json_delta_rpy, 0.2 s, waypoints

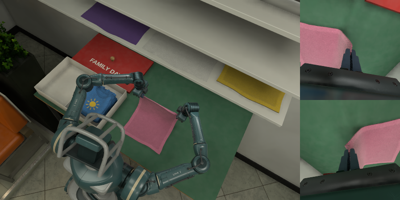R 555 -200 145, 10 28 -95, -99 0 -10, 4. L 555 72 142, 10 -11 -99, 100 0 10, 3. Base. Camera -97 -305 1420, 44 22 -87, 52 -85 5

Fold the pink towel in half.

{"right": {"position": {"x": 18.8, "y": -0.9, "z": -18.0}, "rotation": {"roll": 0.1, "pitch": 3.0, "yaw": -0.5}, "grip": 0.00}, "left": {"position": {"x": 18.2, "y": 0.3, "z": -18.9}, "rotation": {"roll": 0.2, "pitch": 3.5, "yaw": 0.0}, "grip": 0.00}, "base": {"forward": 0.1, "left": 0.1, "turn_left": 0.0}}
